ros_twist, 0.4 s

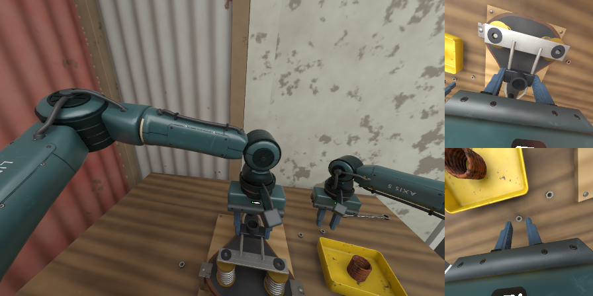R 538 -248 44, 0 -1 -100, 14 99 -1, 28. L 385 -5 147, 1 -1 -100, -1 100 -1, 56. Base. Camera 121 17 468, 90 17 -40, 18 -98 0

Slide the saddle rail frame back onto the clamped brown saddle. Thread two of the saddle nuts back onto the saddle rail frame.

right_twist: {linear: {x: 0.000, y: 0.000, z: 0.000}, angular: {x: 0.00, y: 0.00, z: 0.00}}
right_gripper: {position: 0.028}
left_twist: {linear: {x: 0.000, y: -0.002, z: -0.009}, angular: {x: 0.00, y: 0.00, z: 0.00}}
left_gripper: {position: 0.046}
cmd_vel: {linear: {x: 0.000, y: 0.000}, angular: {z: 0.000}}
